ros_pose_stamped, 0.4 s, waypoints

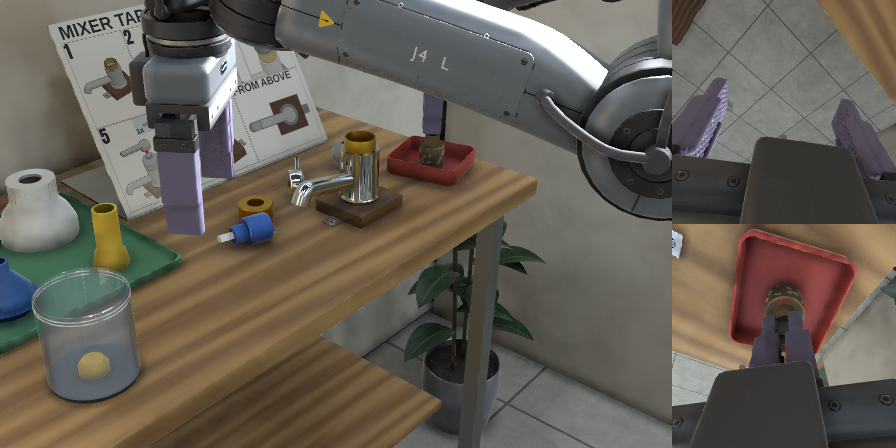R 239 -565 930, 0 0 -100, 8 -100 0, 9. L 427 114 1134, 0 0 -100, 0 -100 0, 94. Base. Camera 238 740 1453, 11 -87 -48, -99 -12 0
right_pose: {position: {x: 0.2387, y: -0.5654, z: 0.9301}, orientation: {x: -0.999, y: -0.040, z: 0.001, w: 0.001}}
right_gripper: {position: 0.0089}
left_pose: {position: {x: 0.4266, y: 0.1142, z: 1.1342}, orientation: {x: 1.000, y: 0.000, z: 0.000, w: 0.000}}
left_gripper: {position: 0.0940}
base: {forward: 0.0000, left: 0.0000, turn_left: 0.000}

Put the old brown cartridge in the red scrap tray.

right_pose: {position: {x: 0.2389, y: -0.5656, z: 0.9301}, orientation: {x: -0.999, y: -0.046, z: -0.004, w: -0.001}}
right_gripper: {position: 0.0249}
left_pose: {position: {x: 0.4267, y: 0.1139, z: 1.1340}, orientation: {x: 1.000, y: 0.000, z: 0.000, w: 0.000}}
base: {forward: -0.0002, left: 0.0001, turn_left: 0.000}
